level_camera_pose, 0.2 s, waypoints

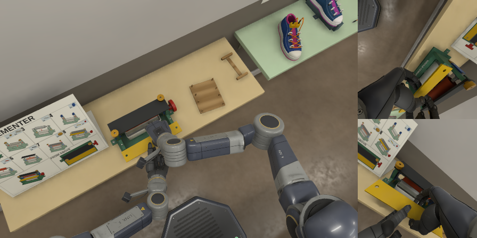R -64 937 234, 0 100 1, -50 -1 86, 39, tips 15 18 124, 24 72 126, 6 73 126, -10 43 56, -22 42 51. L -82 944 200, -14 -2 99, -5 -100 -3, 24, tips 15 -27 125, 23 -66 125, 6 -66 125, -10 -40 66, -21 -39 60. Base. Camera 1908, 2 95 32, 100 -2 0
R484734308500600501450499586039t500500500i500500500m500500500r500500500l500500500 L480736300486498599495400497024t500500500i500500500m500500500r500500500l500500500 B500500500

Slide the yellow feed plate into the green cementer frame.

R484734308500600501450499586024t501523494i499489498m500489497 L479736301486498599495400497024t500501500
